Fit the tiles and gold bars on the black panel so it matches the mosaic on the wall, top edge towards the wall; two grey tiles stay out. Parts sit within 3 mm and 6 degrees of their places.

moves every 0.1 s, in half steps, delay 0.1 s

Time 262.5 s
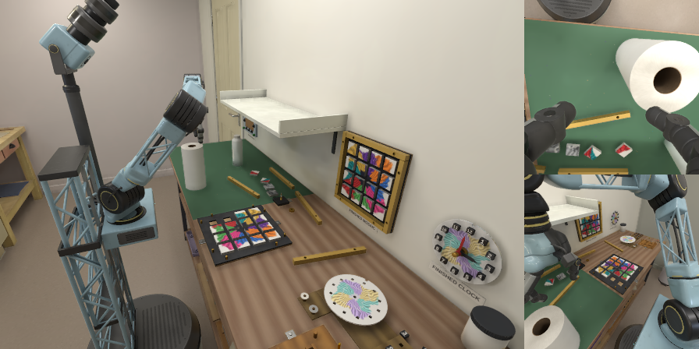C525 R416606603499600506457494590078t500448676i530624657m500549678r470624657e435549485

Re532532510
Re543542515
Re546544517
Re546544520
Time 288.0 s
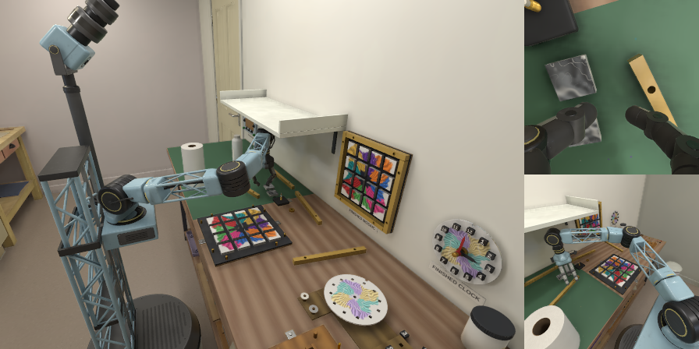C525 R505674603497600498401497488031t500471676i530619662m500526678r470622660e474615493

R564502605501480499500i500505496r500502498e498512625
R562502604501482499500i500503497e490510628
R559500596503482497500e486510627
R553500588503484497500i500505496e478510620
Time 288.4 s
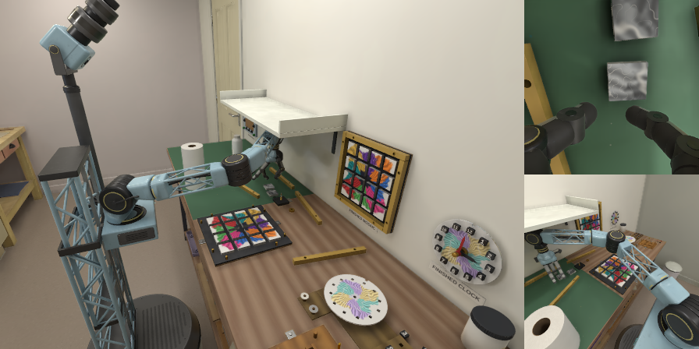C525 R519674625496600498404496474031t500471676i530621661m500526678r470625657e474617522

R548502575501486496500i500503497e474508613
R542502567500488497500e465508608
R537502560500490497500i500505496e459508606
R529504545501492499500i500505496
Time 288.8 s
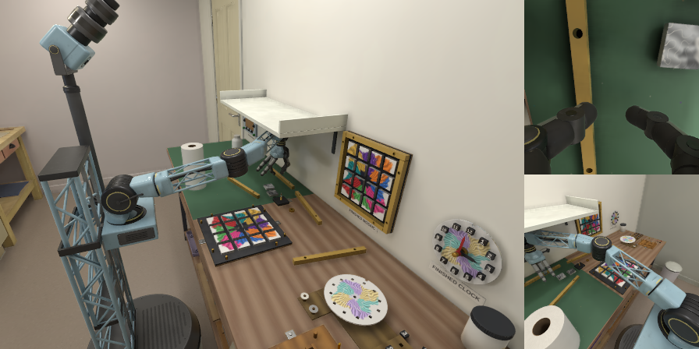C525 R529674642496600498407495463031t500471676i530619662m500526678r470625657e468620548

R520508531500494497500i500508493
R512506513i500504496
hold
R504500498501500499500
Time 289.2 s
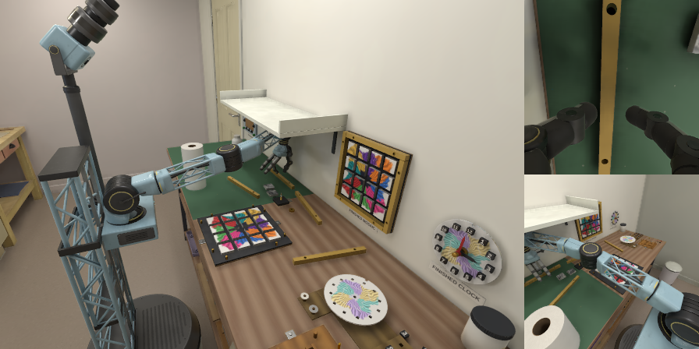C525 R533675650496600498409495459031t500471676i530625657m500526678r470625657e461621563

hold
R500500500
R499500499
R501510499
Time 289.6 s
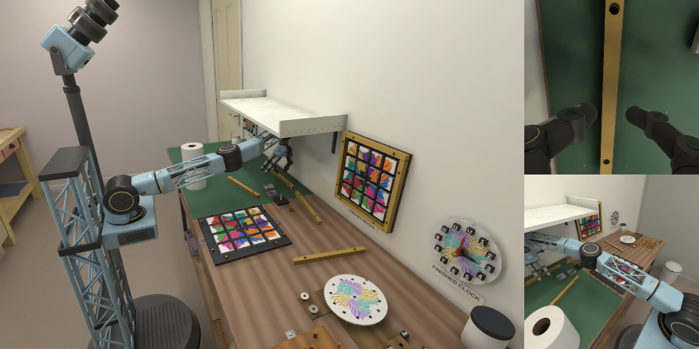C525 R533675650496600499409496459031t500471676i530625657m500526678r470625657e462621563

R503522500
R501530501
R501530499
R501526499
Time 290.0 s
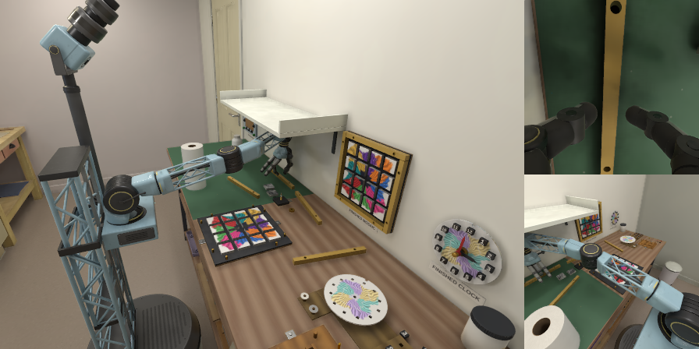C525 R534679650496600498409496459031t500471676i530625657m500526678r470625657e462623562

R500520500
R500510500
hold
R500500500
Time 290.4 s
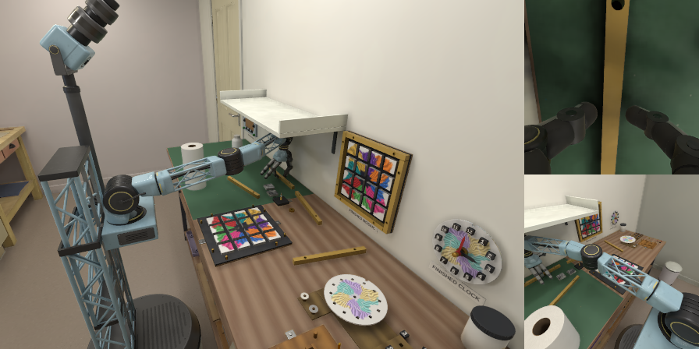C525 R534683650496600498409496459031t500471676i530625657m500526678r470625657e463625561

hold
Rt500502500m500499500
Rt500505500m500496500
Rt500509500m500492500
Rt500505500m500490500
